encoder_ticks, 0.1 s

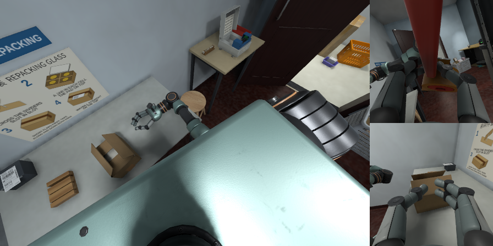R joints 11 -5 75 77 -91 -4, 467 32 239, -5 99 -14, 100 5 0, 12, tips 0 -15 145, 12 14 146, -12 14 147. L joints -35 6 92 109 -105 -57, 140 55 228, -10 -94 31, -91 -4 -42, 16, tips 0 17 145, 12 -16 147, -12 -16 146. Torso joints 840. Base. Camera 105 -33 820, 37 -24 -90, -54 -84 0
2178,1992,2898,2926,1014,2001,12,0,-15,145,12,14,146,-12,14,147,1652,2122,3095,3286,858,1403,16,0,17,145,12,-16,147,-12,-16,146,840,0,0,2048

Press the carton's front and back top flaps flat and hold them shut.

2175,1993,2903,2927,1013,2003,12,0,-16,145,12,14,147,-12,14,147,1649,2118,3097,3285,856,1402,1,0,-5,134,12,2,139,-12,1,139,841,20,51,2107
